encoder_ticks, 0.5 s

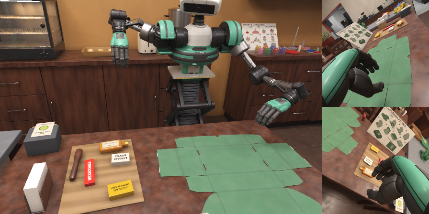R joints 69 127 -50 126 110 -57 7, 347 -446 1085, 0 0 -100, 100 0 0, 31, tips 15 24 124, 21 70 125, 4 70 125, -12 71 122, -28 73 109. L joints 44 27 -18 69 91 -77 -62, 580 146 863, 1 -44 -90, -34 84 -42, 31, tips 15 -24 124, 21 -69 125, 4 -70 126, -12 -71 122, -28 -72 109. Torso joints 239. Base. Camera 1320 -464 1331, -88 17 -44, 18 98 2
2839,3498,1484,3486,3297,1400,2124,31,15,24,124,21,70,125,4,70,125,-12,71,122,-28,73,109,2552,2350,1838,2836,3080,1169,1337,31,15,-24,124,21,-69,125,4,-70,126,-12,-71,122,-28,-72,109,239,0,0,2048

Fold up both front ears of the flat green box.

2838,3498,1484,3486,3297,1400,2125,31,15,24,124,21,70,125,4,70,125,-12,71,122,-28,73,109,2501,2390,1880,2811,3152,1214,1178,31,15,-24,124,21,-70,125,4,-70,126,-12,-72,122,-28,-72,109,239,0,0,2048
